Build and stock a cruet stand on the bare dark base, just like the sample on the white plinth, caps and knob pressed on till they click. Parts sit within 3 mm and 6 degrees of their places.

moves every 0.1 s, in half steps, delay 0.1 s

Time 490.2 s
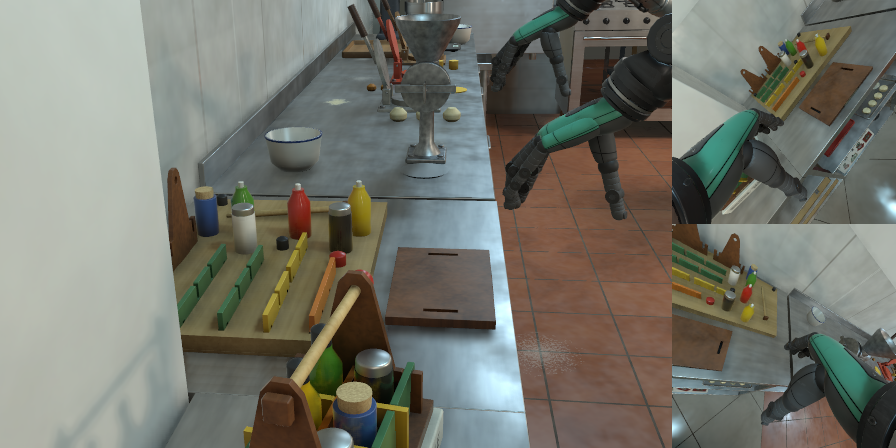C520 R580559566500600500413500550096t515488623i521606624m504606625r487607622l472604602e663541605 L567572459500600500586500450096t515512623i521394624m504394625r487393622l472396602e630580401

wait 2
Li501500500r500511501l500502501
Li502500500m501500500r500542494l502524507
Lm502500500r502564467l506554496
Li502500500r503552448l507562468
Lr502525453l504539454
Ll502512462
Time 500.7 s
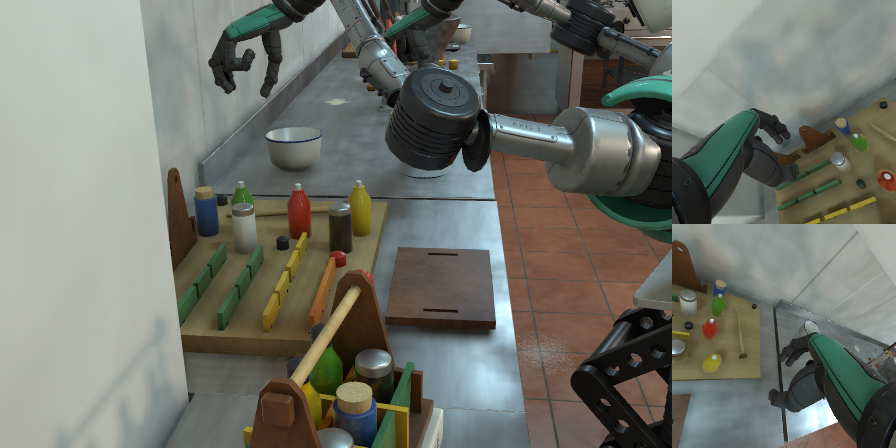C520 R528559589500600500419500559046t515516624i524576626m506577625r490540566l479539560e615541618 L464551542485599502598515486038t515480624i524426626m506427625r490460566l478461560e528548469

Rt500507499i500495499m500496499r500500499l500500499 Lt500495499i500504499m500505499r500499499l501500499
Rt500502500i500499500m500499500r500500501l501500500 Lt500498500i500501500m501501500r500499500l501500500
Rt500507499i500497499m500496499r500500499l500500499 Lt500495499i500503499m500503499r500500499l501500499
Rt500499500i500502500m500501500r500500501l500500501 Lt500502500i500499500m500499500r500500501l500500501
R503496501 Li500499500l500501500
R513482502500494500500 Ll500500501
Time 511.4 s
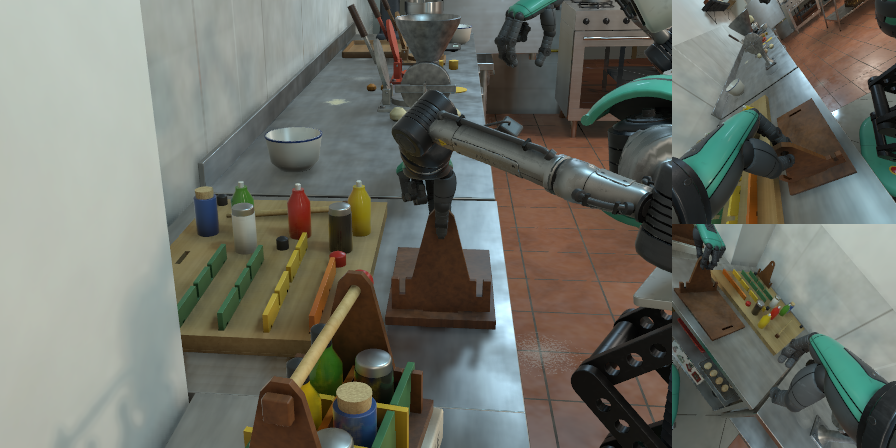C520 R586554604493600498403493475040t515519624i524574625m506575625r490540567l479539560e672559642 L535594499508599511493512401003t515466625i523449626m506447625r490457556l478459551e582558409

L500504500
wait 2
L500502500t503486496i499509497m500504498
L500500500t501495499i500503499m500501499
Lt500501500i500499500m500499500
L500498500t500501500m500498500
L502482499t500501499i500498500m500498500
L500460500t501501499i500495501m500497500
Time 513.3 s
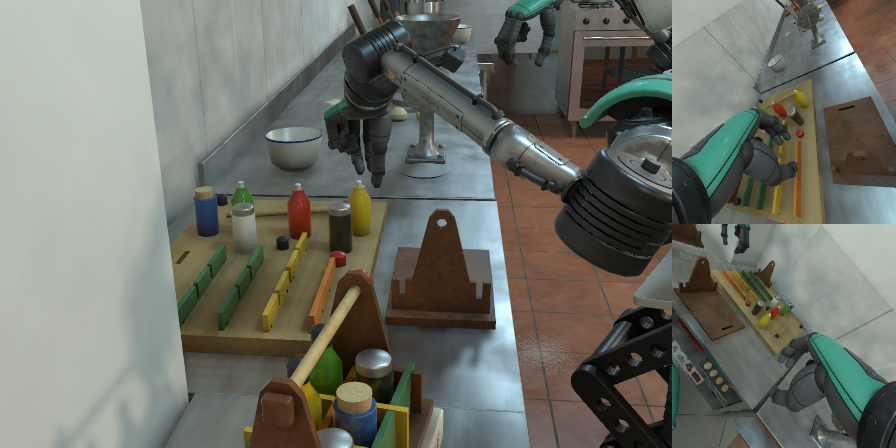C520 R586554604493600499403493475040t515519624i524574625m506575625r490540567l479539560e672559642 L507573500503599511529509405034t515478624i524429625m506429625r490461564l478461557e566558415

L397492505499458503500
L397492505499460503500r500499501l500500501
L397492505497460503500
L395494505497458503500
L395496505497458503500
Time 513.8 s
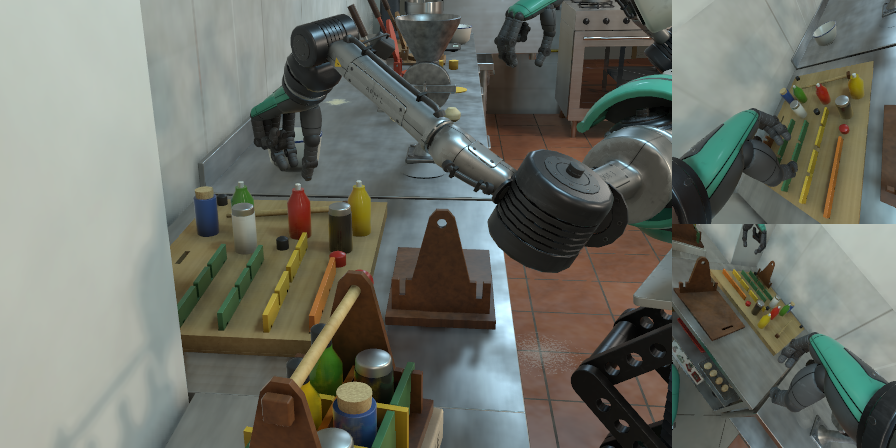C520 R586554604493600499403493475040t515519624i524574625m506575625r490540567l479539560e672559642 L482571502499600509560508421034t515478624i524429625m506429625r490460566l479461559e552560424

L397496505497460503500
L397498505497460503500
L395500505497458503500e448506568
L395502505495458504500e453498571
L395504505495458504500
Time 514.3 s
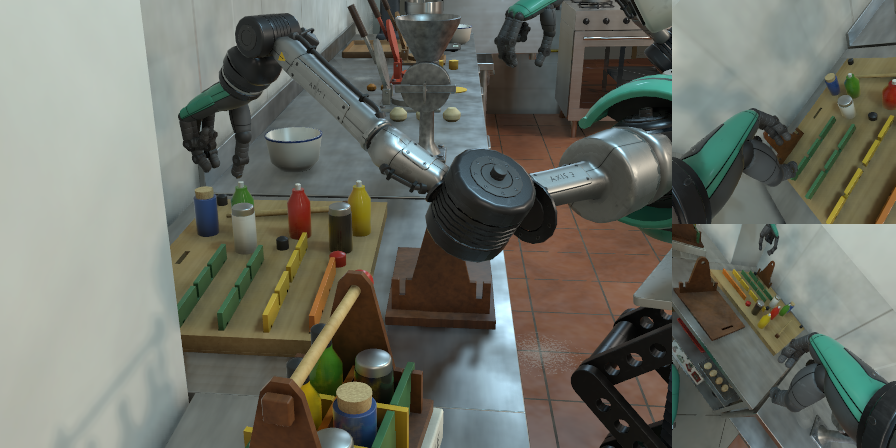C520 R586554604493600499403493475040t515519624i524574625m506575625r490540567l479539560e672559642 L455571503496600506584507446034t515478624i524429625m506429625r490459566l479461559e537564439

L397508507495460504500
L397514507497460503500
L403522505497462503500
L411532504497464503500
L436538503495474504500
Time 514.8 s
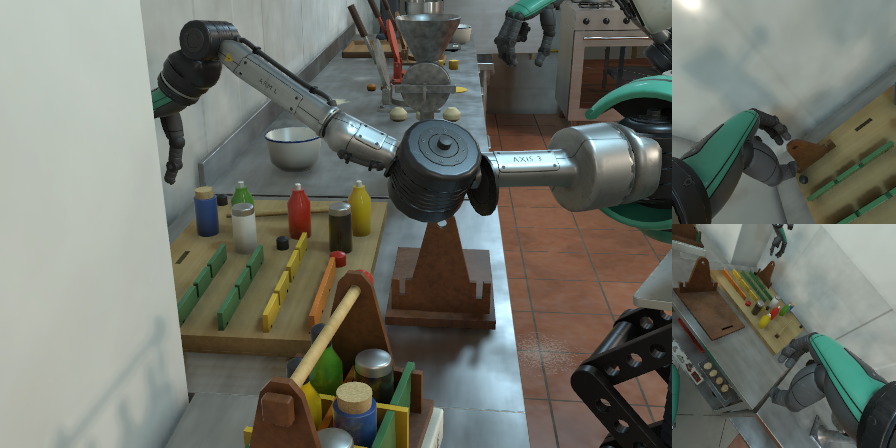C520 R586554604493600499403493475040t515519624i524574625m506575625r490540567l479539560e671559642 L431574505495600502597506476034t515478624i524429625m506429625r490459566l479461559e527561461

L463538501495484504500
L484526496
hold
L499498498501500502500
hold
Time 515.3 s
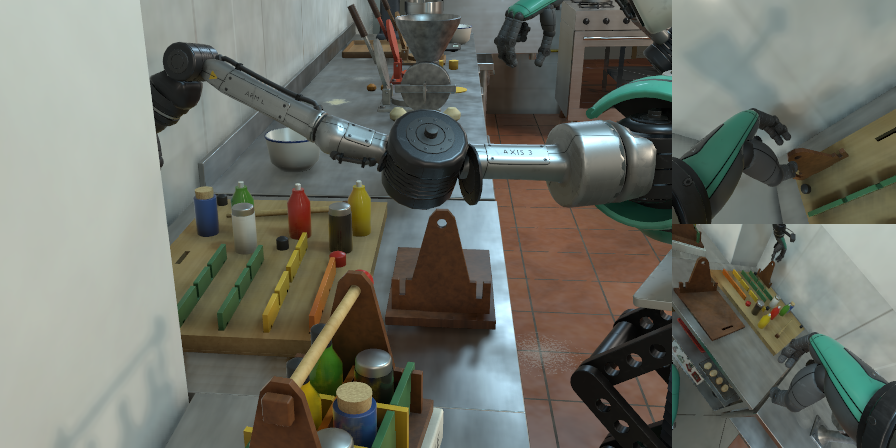C520 R586554604493600499403493475040t515519624i524574625m506575625r490540567l479539560e671559642 L424581505493600500599506486034t515478624i524429625m506429625r490459566l479461559e525560471

hold
hold
L500500500
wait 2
L500514500t500496500i500504500m500504500
L500530500
L499546498501500502500t500496500i500504500m500504500
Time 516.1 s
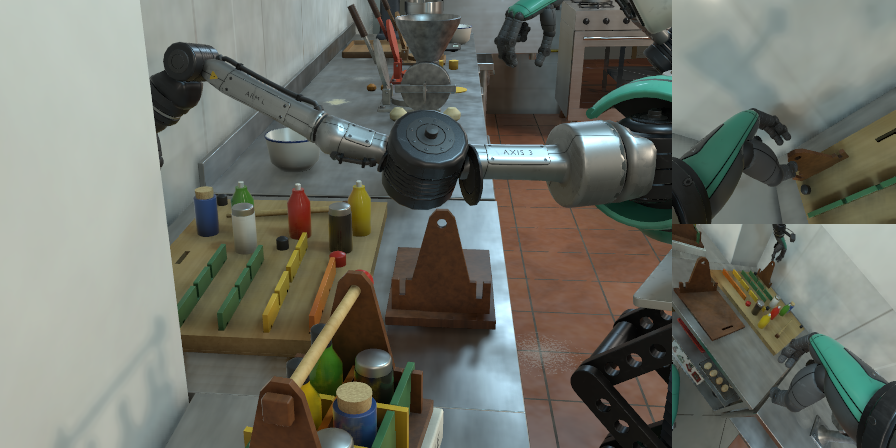C520 R586554604493600498403493475040t515519624i524574625m506575625r490540567l479539560e671559642 L424581505493600500599507486033t515477624i524430625m506430625r490459566l479461559e525561470

L501550497t500496500i500504500m500504500
L502548499i500504500m500504500
L502538499t500497500i500504500m500504500
L500522500t500497500i500504500m500504500
Lt500496500i500504500m500504500
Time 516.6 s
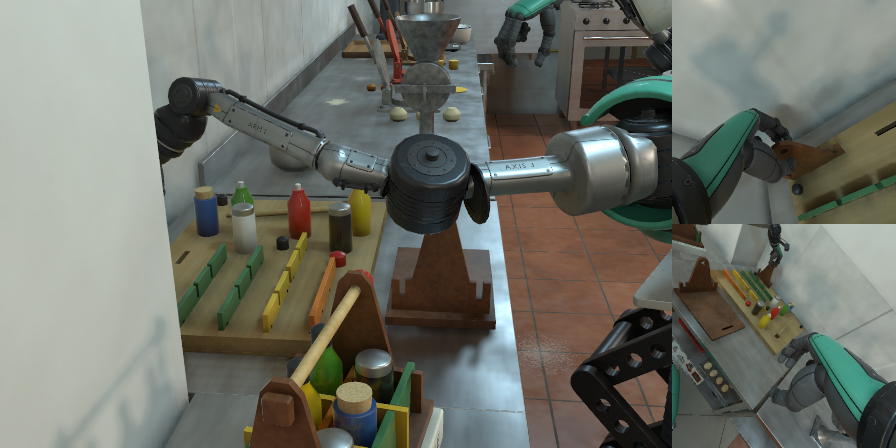C520 R586554604493600498403493475040t515519624i524574625m506575625r490540567l479539560e671559642 L424593505492600500599508486020t515472624i524436625m506436625r490459566l479461559e526567466

Li500504500m500505500
Lt500496500i500504500m500505500
Lt500496500i500504500m500505500
Lt500496500i500505500m500505500
Lt500496500i500505500m500505500
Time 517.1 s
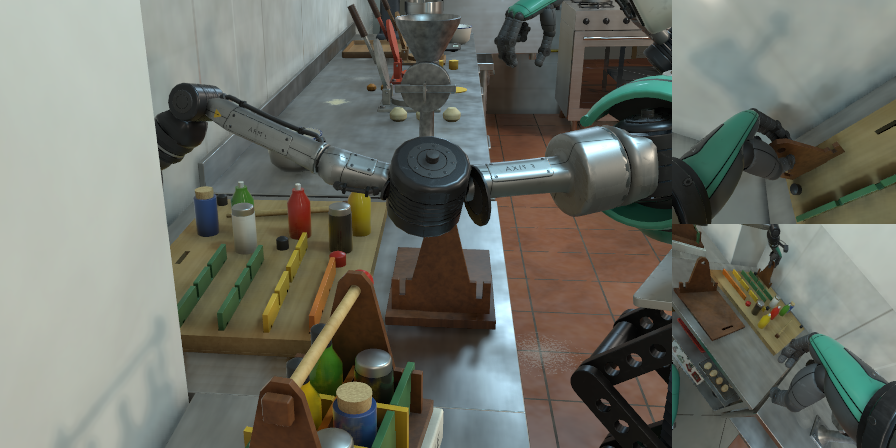C520 R586554604493600498403493475040t515519624i524574625m506575625r490540567l479539560e671559642 L424594505492600500599508486008t515466624i524442625m506443625r490459566l479461559e526568466

L500498500t500501500i500505500m500500499
L500492500t500497499i499501499m500502499
L500482500t501490497i498503498m500504498r500500498l500500499
L502472499t501482494i498505497m499507497r500500497l501500497
L506464500500502500500t502482493i498507497m499508496e500480500
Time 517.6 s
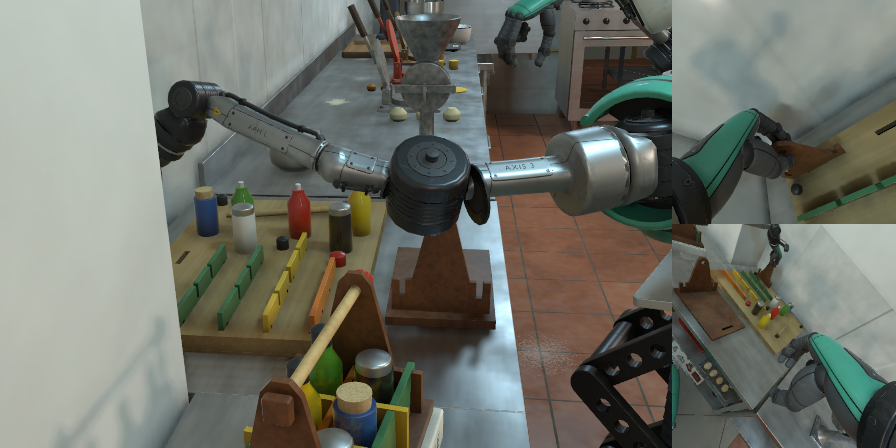C520 R586554604493600498403493475040t515519624i524574625m506575625r490540567l479539560e671559642 L424592505492600500599508486005t515466624i524446625m507446625r490459566l479461559e526567466

L528452504503510501500t501483494i499508497r500500497
L556444504503518501500r500500497l501500498
L585448505505526503500l500500498
L605458507507532502500r500500497l500500498
L616468508509536501500l500500498
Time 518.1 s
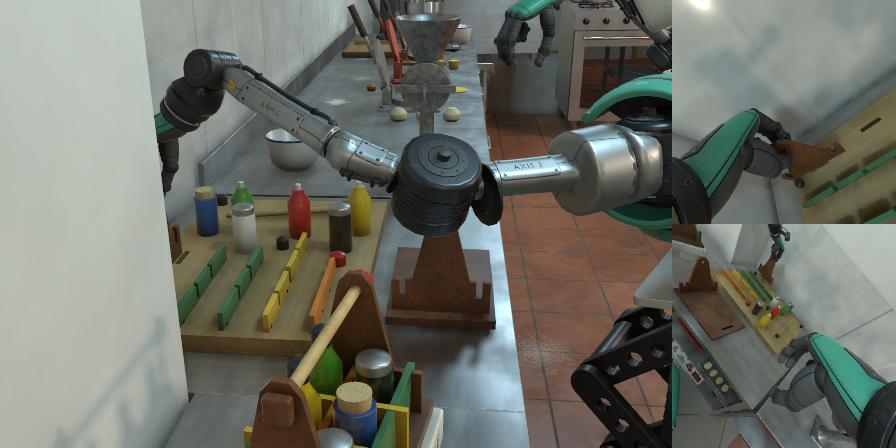C520 R586554604493600498403493475040t515519624i524574625m506575625r490540567l479539560e672559642 L433581506491600503597509476003t515464624i524446625m506446625r490460561l479461555e529565457

L618474510509538501500
L618478510509538501500r500499497l500499498
L619482512508540500500
L617484514510540499500
L618488516510540499500
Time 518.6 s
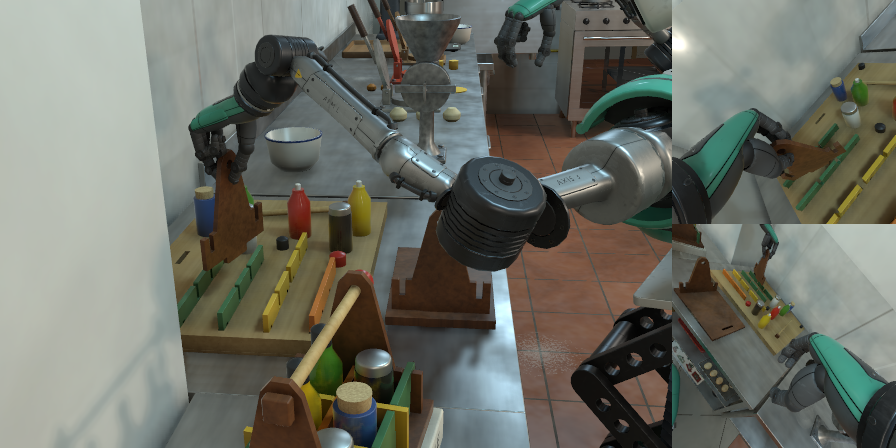C520 R586554604493600498403493475040t515519624i524574625m506575625r490540567l479539560e672559642 L461575508490599512584515448003t515464624i524446625m506446625r490459557l479460552e541565434

L615492519511540501500m499508496r499499499l500499499
L611496522511542501500
L606500526511542501500e549488462
L601502529509542501500e540492473
L596506533509540501500
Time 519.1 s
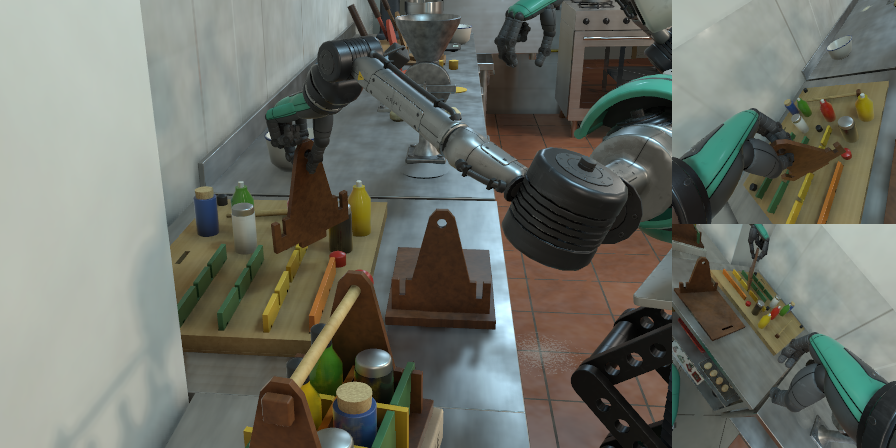C520 R586554604493600498403493475040t515519624i524574625m506575625r490540567l479539560e672559642 L489573513495597523562521424003t515464624i524446625m505446625r490458556l478459551e555559421

L591510537509540501500
L588516540511542501500
L583518544511542501500
L579522545511540501500
L575526548511540501500
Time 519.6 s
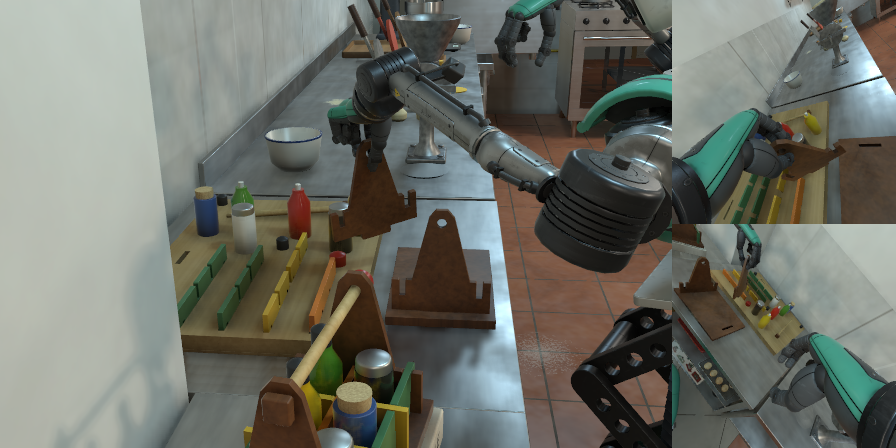C520 R586554604493600498403493475040t515519624i524574625m506575625r490540567l479539560e672559642 L512576523502595531532528410003t515464624i524446625m505446625r490458556l478459551e561558417

L575530548509540503500
L574534548509540503500
L569540546509538501500
L561544542509536501500
L545546532507526502500
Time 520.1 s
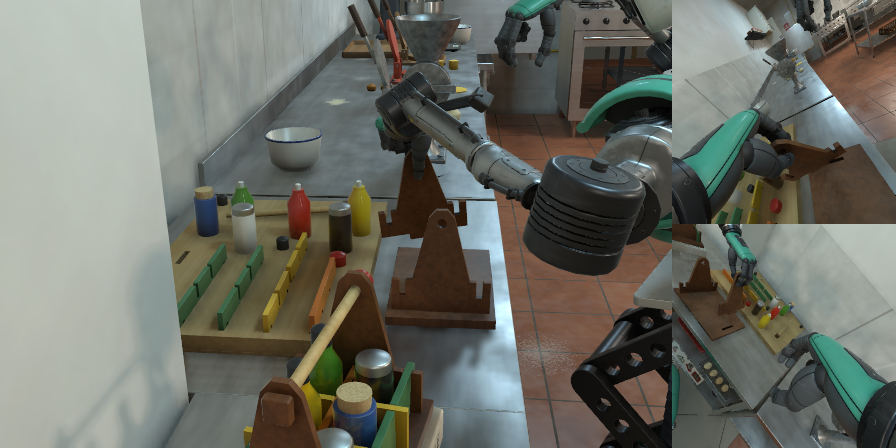C520 R586554604493600498403493475040t515519624i524574625m506575625r490540567l479539560e672559642 L531584534511593536500536407003t515464624i524446625m505446625r490458556l478459551e558560419

L529542518504516501500
L513526507
L504508501
hold
hold
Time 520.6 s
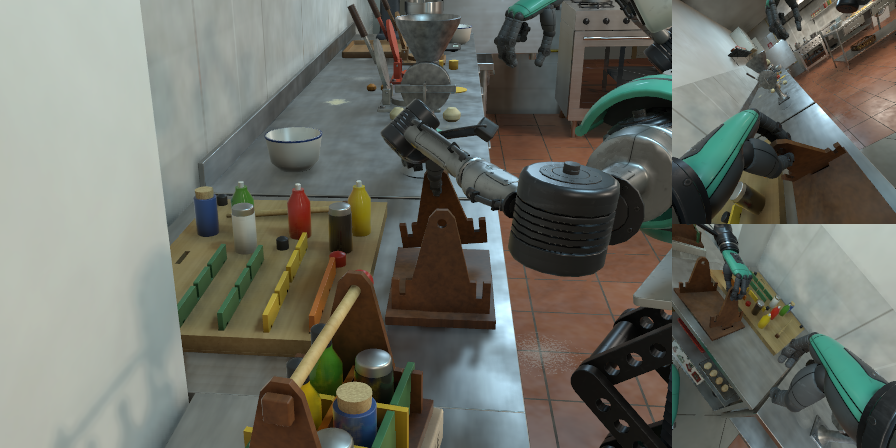C520 R586554604493600498403493475040t515519624i524574625m506575625r490540567l479539560e672559642 L538592539515592537487539409003t515464624i524446625m505446625r490458556l478459551e554561421

hold
L500500500m500509495r500499499l500499500
hold
hold
L501504502505500503500
L501508502508500504500
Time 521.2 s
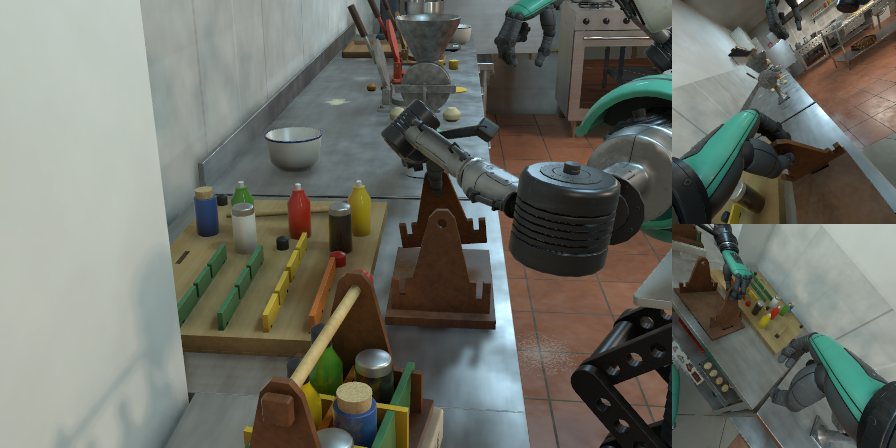C520 R586554604493600498403493475040t515519624i524574625m506575625r490540567l479539560e672559642 L538592539515592537488539409003t515464624i524446625m506446625r490457556l478458551e555561421

L500510500
L502508499
L502506499500502500500
L500504500
L498502501498500501500
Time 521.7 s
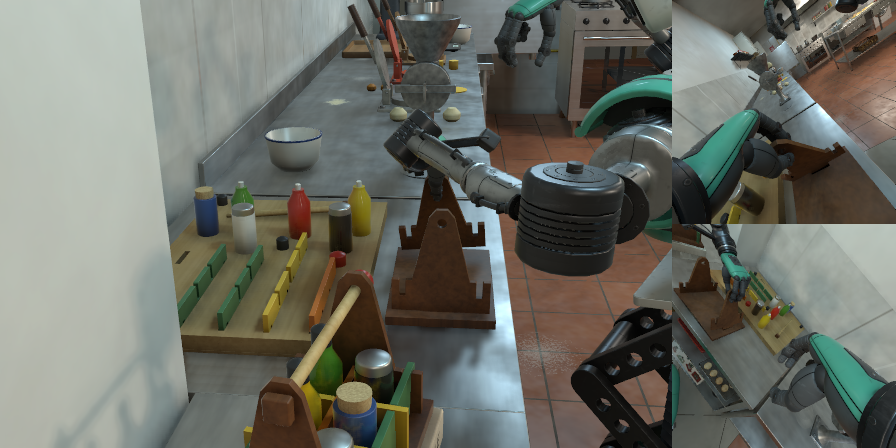C520 R586554604493600498403493475040t515519624i524574625m506575625r490540567l479539560e672559642 L538594539514591540486542410003t515464624i524446625m506446625r490457556l478458551e555561421

L501500502494500502500
L502496512486500502500
L504494526476500505500
L504492539473500506500
L503492543473500508500
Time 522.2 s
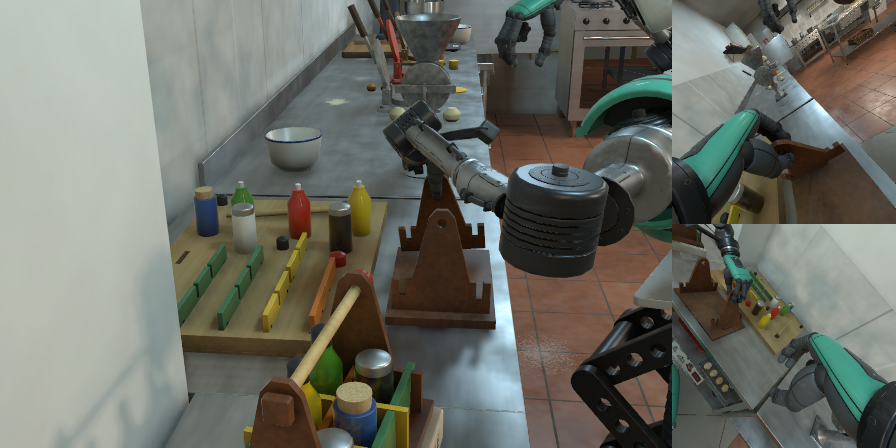C520 R586554604493600499403493475040t515519624i524574625m506575625r490540567l479539560e672559642 L538595541513594532485533407003t515464624i524446625m506446625r490457556l478458551e551563424

L505496538478500509500
L510500532480498510500
L515504522486498510500
L517506514493498513500
L518508505497500511500
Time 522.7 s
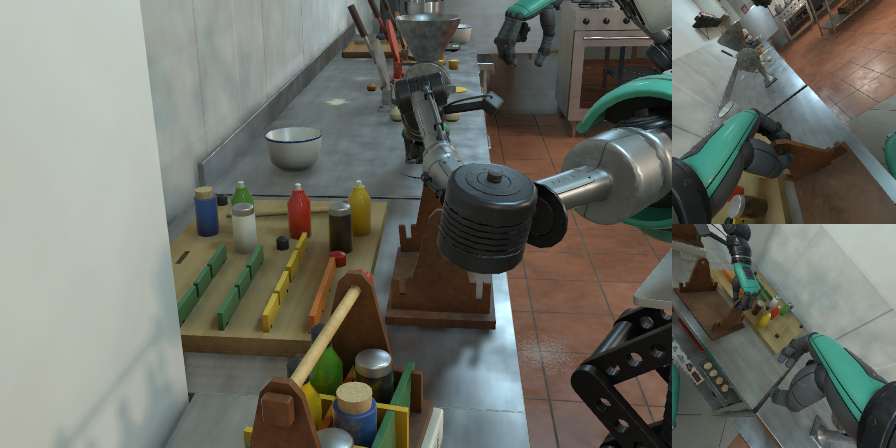C520 R586554604493600499403493475040t515519624i524574625m506575625r490540567l479539560e672559642 L540594549505599513484514402003t515464624i524446625m506446625r490457556l478458551e538567438

L515508500
L508506500
L502506499
hold
hold
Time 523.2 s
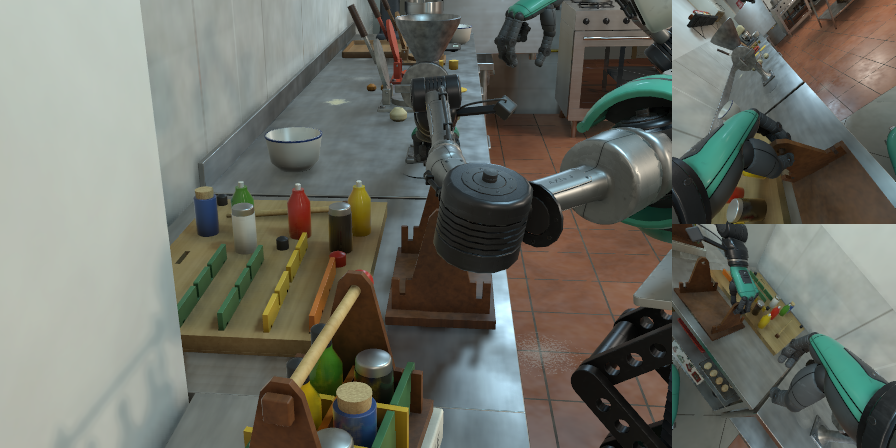C520 R586554604493600498403493475040t515519624i524574625m506575625r490540567l479539560e672559642 L543596550500599512484512402003t515464624i524446625m506446625r490457556l478458551e538567438

hold
Lt500492498i499504499m500505498
L502500499t501500500i500501500m500501500
Lt500501500i500499500m500499500
L500496500t500501500i500498500m500498500
L500482500t500501500i500497500m500497500
L500462500t500502500i500497500m500497500
L502440499t500508500i500490500m500490500r500500503l501502502
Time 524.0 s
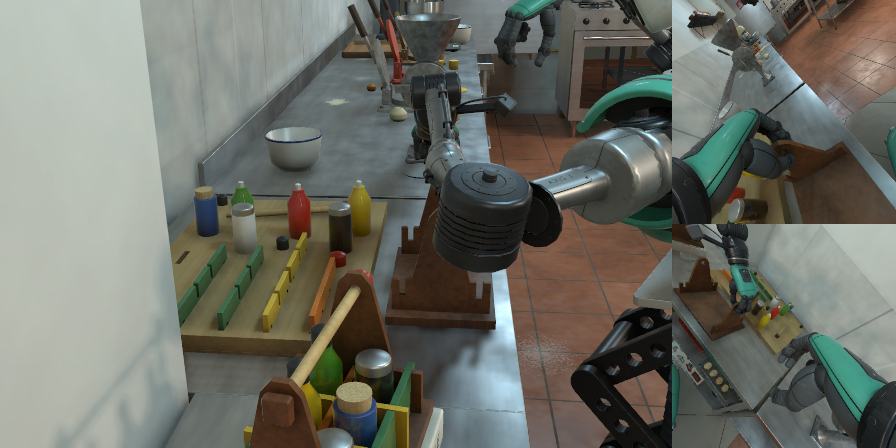C520 R586554604493600498403493475040t515519624i524574625m506575625r490540567l479539560e672559642 L543594550500599512484512402008t515467624i524443625m506443625r490457556l478458551e538567438

L502428499t500508500i500489500m500489500r500501504l500501503
L509426495t500506500r500502507l501502505
L519434486l500501503e499476503
L532456475r500500504e510482484
L544476467r500500502l501501503
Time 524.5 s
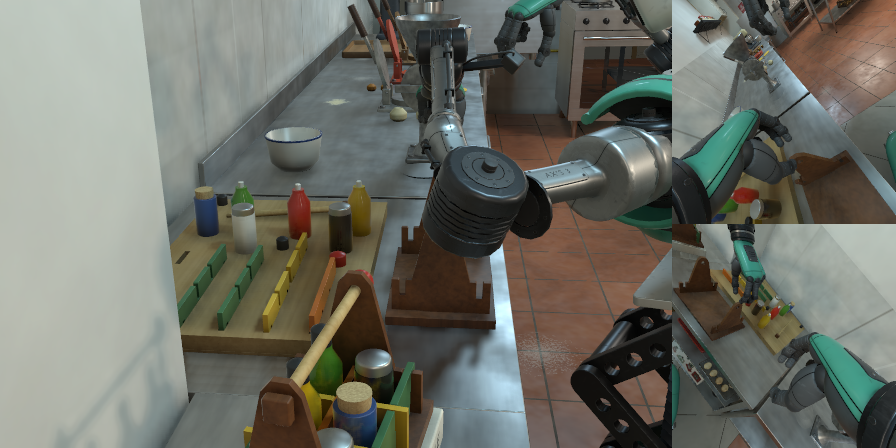C520 R586554604493600498403493475040t515519624i524574625m506575625r490540567l479539560e672559642 L545578548500599512484512402027t515474624i524432625m506432625r490459563l478460556e536564441

L543492470500500500500r500500502
L535498477r500500502
L517500486i499500500r500500502l500500502
hold
L500500500r500501501
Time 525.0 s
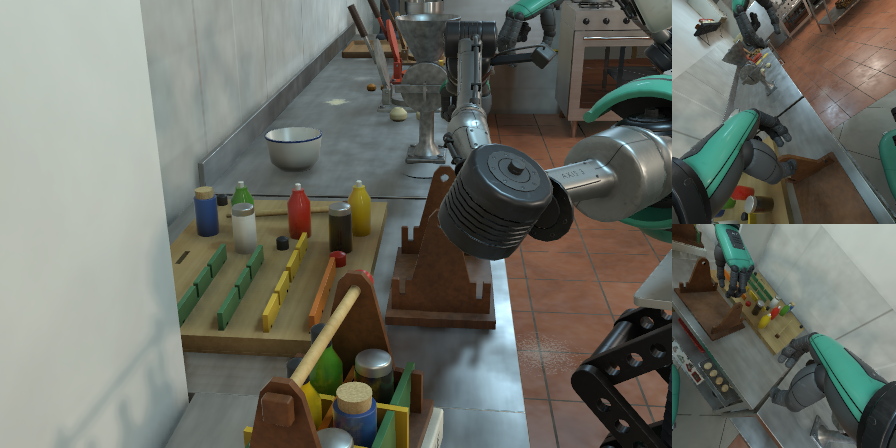C520 R586554604493600498403493475040t515519624i524574625m506575625r490540567l479539560e672559642 L553576542500599513484512402028t515475624i524432625m506432625r490459566l479461559e540562435

hold
hold
B500501505
B499505518
B497510537
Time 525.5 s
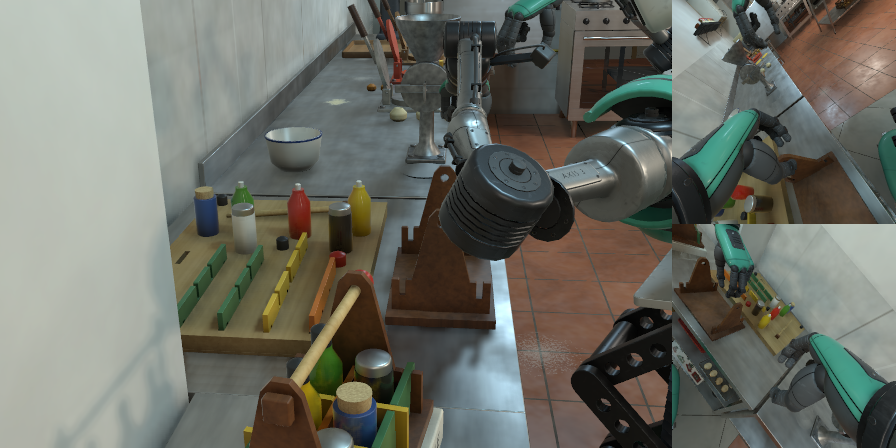C520 R585554603493600498404493474040t515519624i524574625m506575625r490540567l479539560e671559642 L552576542500599512484512402028t515475624i523432625m506432625r490460566l479461560e540562435

B495514552
B495516561
B495516562
B495514555
B496510540
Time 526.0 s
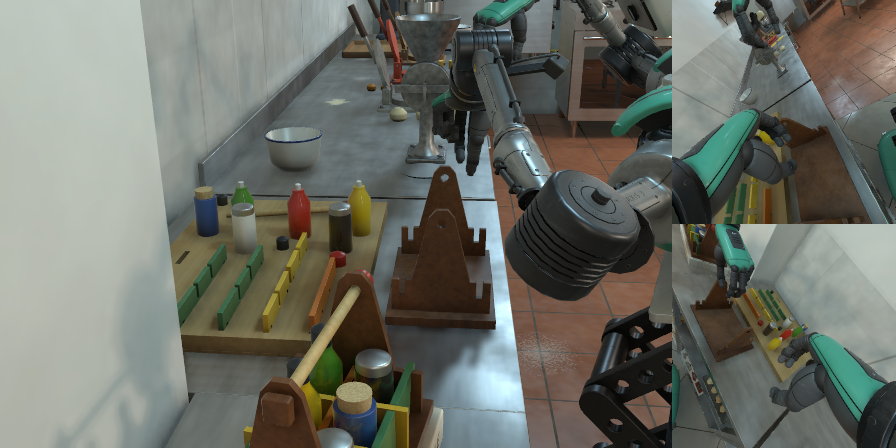C520 R568554584494600497410493457040t515519624i524574625m506575625r490540567l479539560e647559638 L547576517498599512503512401028t515475624i523432625m506432625r490460566l479461560e554562412

B498506521
hold
hold
hold
hold
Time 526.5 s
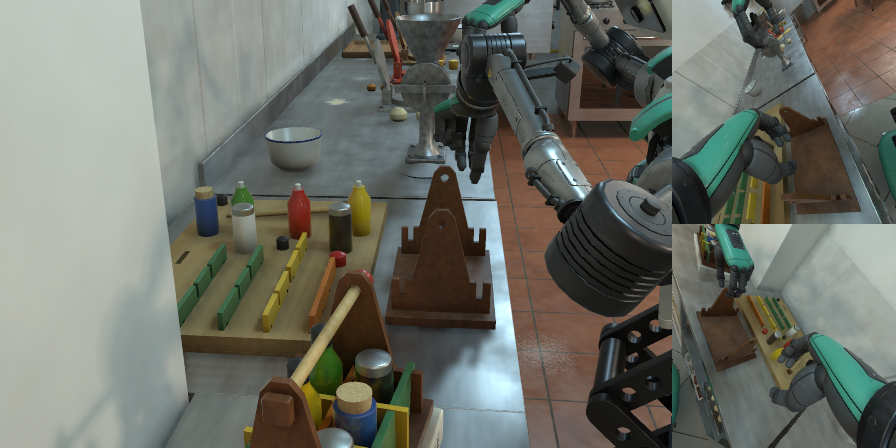C520 R564554578494600497413493452040t515519624i524574625m506575625r490540567l479539560e638559636 L547576510497599512508512401028t515475624i523432625m506432625r490460566l479461560e561562403

hold
hold
hold
hold
L486490501500494500500t500497500
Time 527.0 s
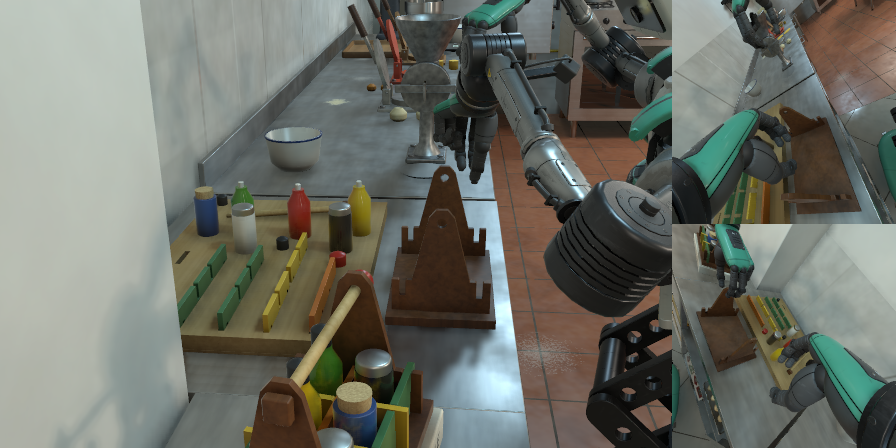C520 R564554578494600497413493452040t515519624i524574625m506575625r490540567l479539560e638559636 L547576510497599512508512401028t515475624i523432625m506432625r490460566l479461560e561562403

L470484500500486500500t500493499i500503500m500503500r500500498l500500498
L446492501500476498500t500499500i500501500m500501500r500500499l501500500
L428506500500468498500
L416518500498462498500m500499500r500500501l500500501
L412524501498460500500t500502500
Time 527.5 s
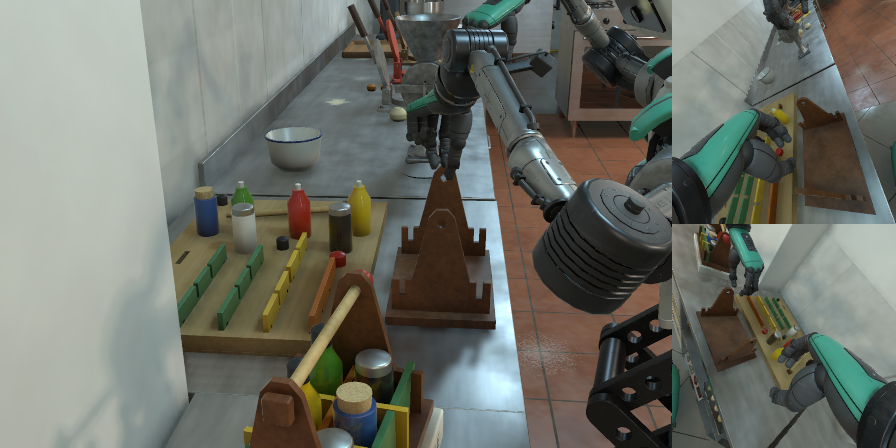C520 R564554578494600497413493452040t515519624i524574625m506575625r490540567l479539560e638559636 L535575511496599511526512404024t515472624i523433625m506433625r490460565l479461559e559562405

L410530503498458500500
L408534503500458500500
L408536501500458500500
L408536501500458500500
L408536501498458500500e475506525
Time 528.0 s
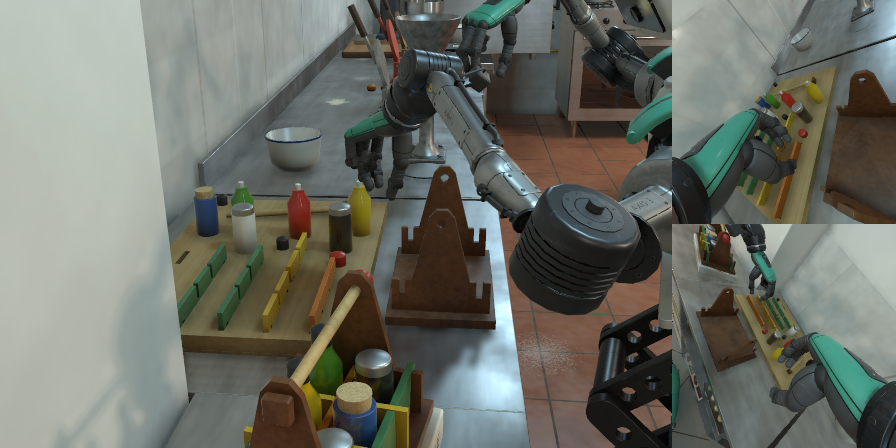C520 R564554578494600497413493452040t515519624i524574625m506575625r490540567l479539560e638559636 L512583511494599508557510419026t515474624i523433625m506433625r490460566l478461560e554565410

L408538503498458500500
L408540503498458502500
L408542503500458502500
L408544501500458500500
L408544501500458500500
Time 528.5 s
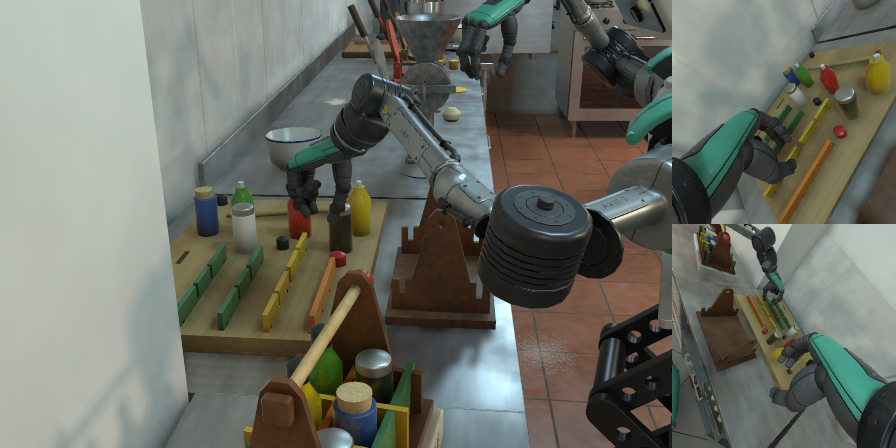C520 R564554578494600497413493452040t515519624i524574625m506575625r490540567l479539560e638559636 L489593512493600505582509444026t515474624i523433625m506433625r490460566l478461560e547567418

L408546501498458500500
L410550501498458500500e471510554
L414554502498460500500e473510555
L420554502498464502500
L440550501498474502500
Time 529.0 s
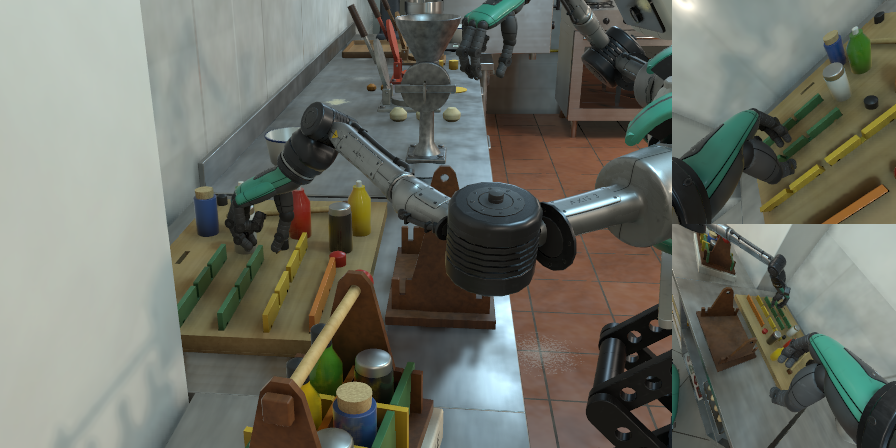C520 R564554578494600497412493452040t515519624i524574625m506575625r490540567l479539560e638559636 L467606512493600501597507475026t515474624i523433625m506433625r490460566l478461560e539570431

L462544500500482502500
L484526499
L496510500
hold
hold
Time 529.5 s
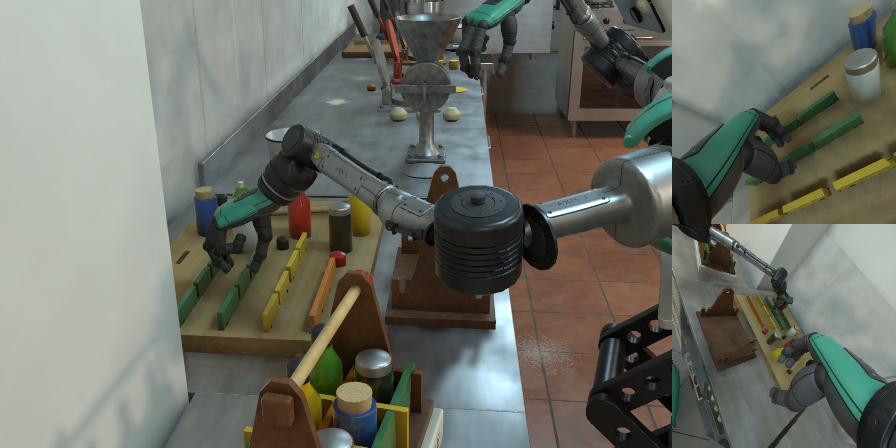C520 R564554578494600497413493452040t515519624i524574625m506575625r490540567l479539560e638559636 L460613512493600500599507486026t515474624i523433625m506433625r490460566l478461560e537573438

hold
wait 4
L500498498
hold
hold
hold
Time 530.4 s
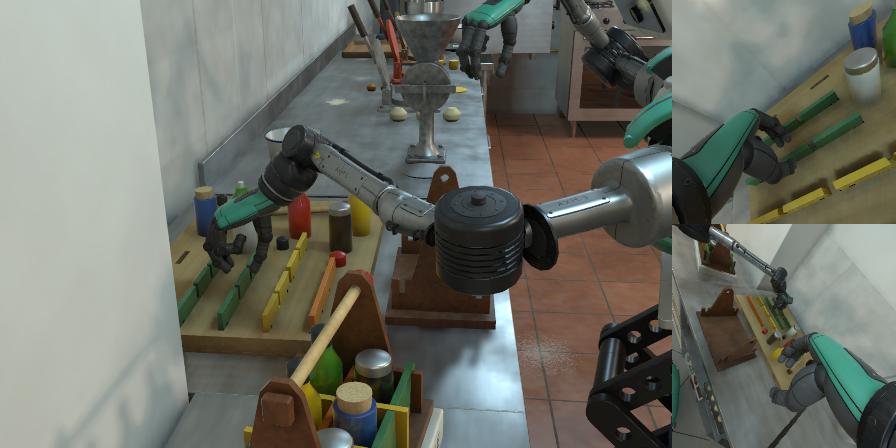C520 R564554578494600497413493452040t515519624i524574625m506575625r490540567l479539560e638559636 L460613512492600500599508486026t515474624i523433625m506433625r490460566l478461560e537573437

L500512500t500495500i500504500m500505500
L500526502
L500534502i500505500
L500530502t500496500i500505500m500505500
L500518500t500496500i500505500m500505500
Li500505500
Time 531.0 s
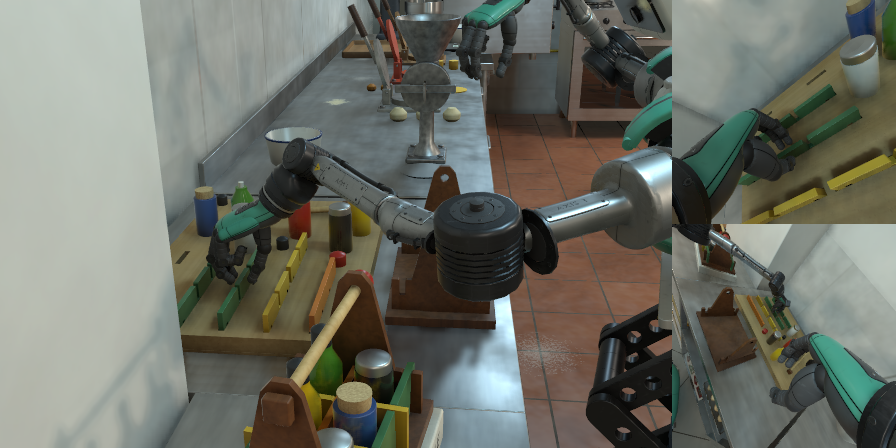C520 R564554578494600497413493452040t515519624i524574625m506575625r490540567l479539560e638559636 L460619512492600500599507486015t515469624i523438625m506438625r490460566l478461560e537576438

Lt500496500i500505500m500505500
Lt500496500i500505500m500505500
Lt500496500i500505500m500505500
Lt500499500i500501500m500501500
Lt501492497i499503498m500503498r500500499l501500499
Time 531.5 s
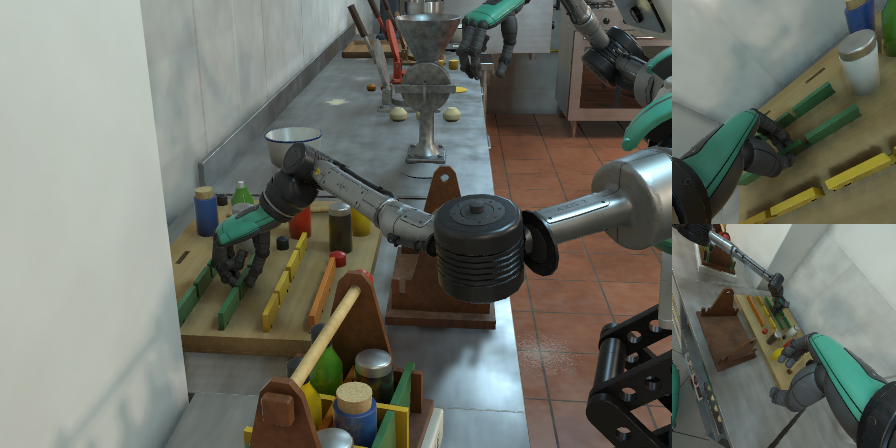C520 R564554578494600497413493452040t515519624i524574625m506575625r490540567l479539560e638559636 L460619512492600500599508486005t515465625i524445626m506445626r490460566l478461560e537576438

Lt501486495i499506497m500506496r500500497l501500497
L502488500t502482493i498508496m499508495
L502472500m499508496r500500497
L500456500i498508497r500500497l501500497
L502446500
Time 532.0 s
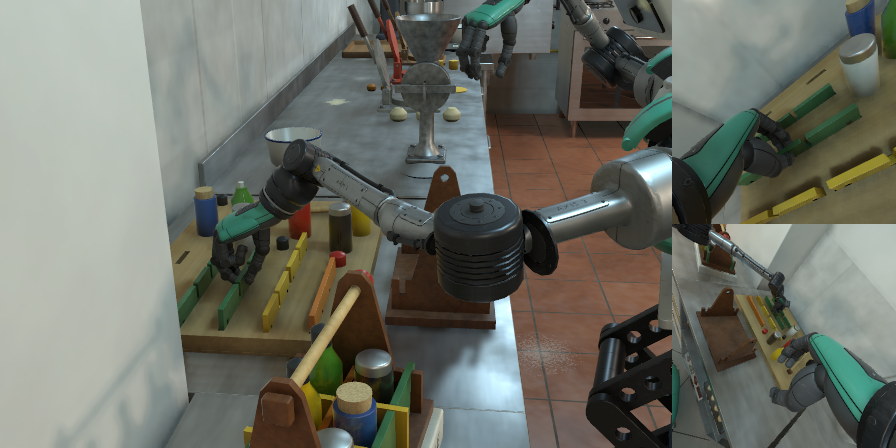C520 R564554578494600497413493452040t515519624i524574625m506575625r490540567l479539560e638559636 L460617512492600500599508486003t515463624i523445625m506445625r490460563l479461557e537575437

L510428501r500500497e496468500
L524416505r500500497l500500498
L549412510
L573420516500500498500
L591430519r500499498l500499498
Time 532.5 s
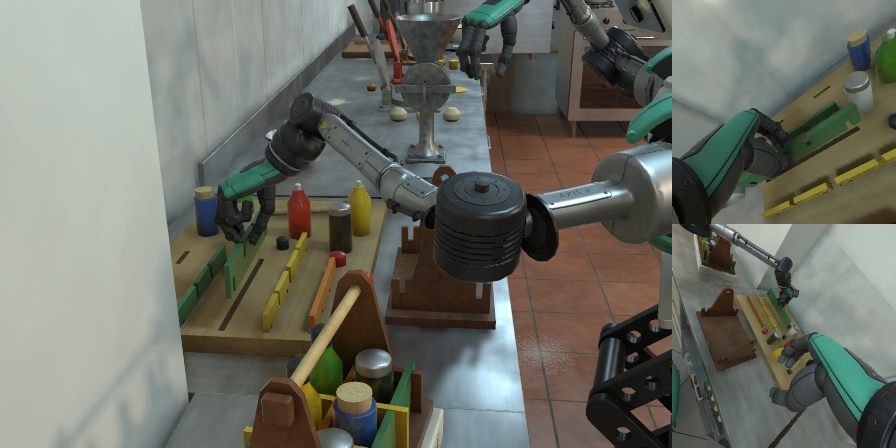C520 R564554578494600497413493452040t515519624i524574625m506575625r490540567l479539560e638559636 L465600513492600500599508486003t515463624i523445625m506445625r490460559l479461553e537569437

L601444521
L609460522e503482490
L611474524e502484496
L613490524r499499499l500499499e500490500
L615504526
